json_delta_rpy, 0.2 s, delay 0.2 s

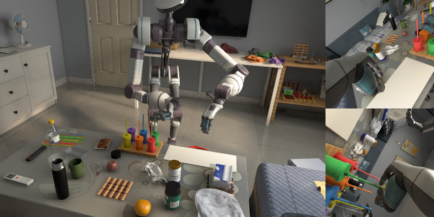R 658 -113 236, 35 -94 -3, 93 34 11, 4, tips 24 40 133, 27 76 136, 9 54 91. L 799 209 219, 0 0 -100, -77 64 0, 21, tips 21 -37 153, 30 -79 155, 6 -79 155. Camera 2145 -167 967, -91 7 -41, 6 100 3

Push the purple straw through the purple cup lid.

{"right": {"position": {"x": -0.9, "y": 2.8, "z": 1.0}}}
